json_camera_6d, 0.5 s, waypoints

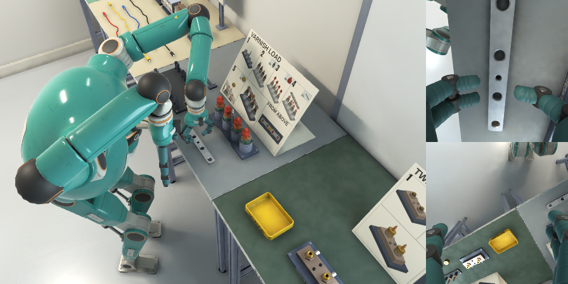R -116 39 997, 4 65 76, 1 -76 65, 126, tips 0 -75 146, 12 74 147, -12 74 147. L -60 -16 1469, 0 66 75, 88 -36 32, 39, tips 0 28 129, 12 -27 131, -12 -27 130. Base. Camera 1144, -4 -65 -76
{"right": {"position": [-0.116, 0.039, 0.997], "rotation": [-0.999, 0.017, 0.037, 0.010, -0.764, 0.645], "gripper": 0.126, "thumb": [0.000, -0.075, 0.146], "index": [0.012, 0.074, 0.147], "middle": [-0.012, 0.074, 0.147]}, "left": {"position": [-0.060, -0.016, 1.469], "rotation": [-0.482, -0.654, 0.583, 0.876, -0.360, 0.320], "gripper": 0.039, "thumb": [0.000, 0.028, 0.129], "index": [0.012, -0.027, 0.131], "middle": [-0.012, -0.027, 0.130]}, "base": [0.000, 0.000, 0.000]}

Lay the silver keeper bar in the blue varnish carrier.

{"right": {"position": [-0.116, 0.039, 0.997], "rotation": [-0.999, 0.017, 0.036, 0.011, -0.764, 0.646], "gripper": 0.126, "thumb": [0.000, -0.075, 0.146], "index": [0.012, 0.074, 0.147], "middle": [-0.012, 0.074, 0.147]}, "left": {"position": [-0.058, 0.008, 1.499], "rotation": [-0.482, -0.654, 0.583, 0.876, -0.360, 0.320], "gripper": 0.030, "thumb": [0.000, 0.024, 0.129], "index": [0.012, -0.022, 0.131], "middle": [-0.012, -0.022, 0.130]}, "base": [0.000, 0.000, 0.000]}
